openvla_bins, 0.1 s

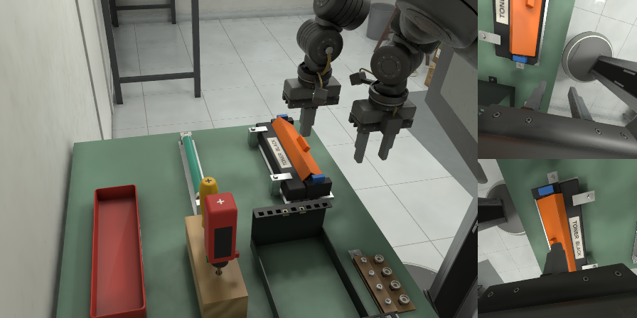R 149 -65 984, -4 80 60, -97 11 -21, 0. L 270 -9 898, -4 79 61, 97 -11 21, 44. Base. Camera 646, 3 -80 -60

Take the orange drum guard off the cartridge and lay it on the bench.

128 128 128 128 128 128 0 128 128 128 128 128 128 102 127 128 128
